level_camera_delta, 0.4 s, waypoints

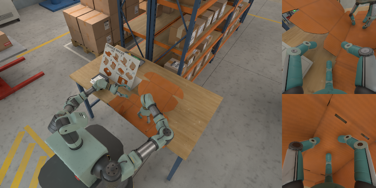R 52 1134 705, 0 100 0, -64 0 -77, 58, tips 0 -36 147, 34 15 147, -33 17 147. L -108 1094 926, 93 33 -16, -5 -30 -95, 72, tips 0 45 147, 39 -23 146, -36 -21 146. Base. Camera 1952, 1 76 64, 100 -1 0

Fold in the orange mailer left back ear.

R501512499500500500497t500503499i495501500m503501500 L558497501505496500503t500500500i501501500m497498500 B500500500
